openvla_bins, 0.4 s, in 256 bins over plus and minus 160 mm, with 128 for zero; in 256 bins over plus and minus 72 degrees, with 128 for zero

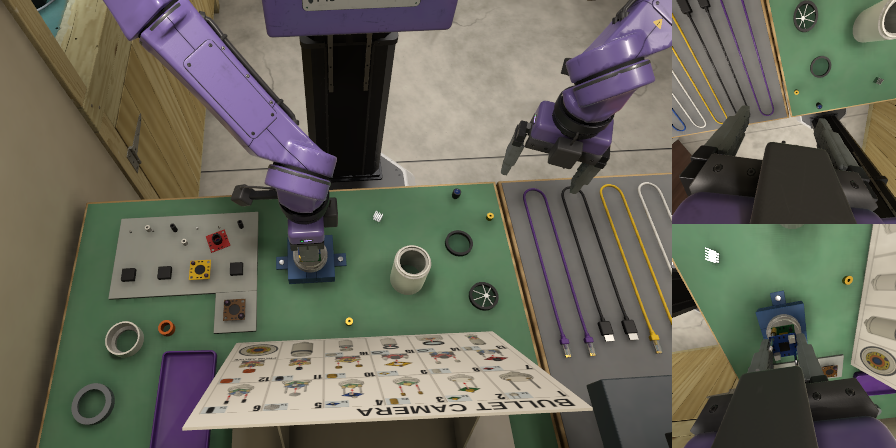R -44 30 790, 0 46 89, 6 89 -46, 36. L 314 -78 743, 0 47 88, -94 -29 16, 94. Base. Camera 796, 0 -46 -89

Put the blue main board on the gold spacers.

128 131 135 128 128 128 90 128 128 128 128 128 128 255 128 128 128
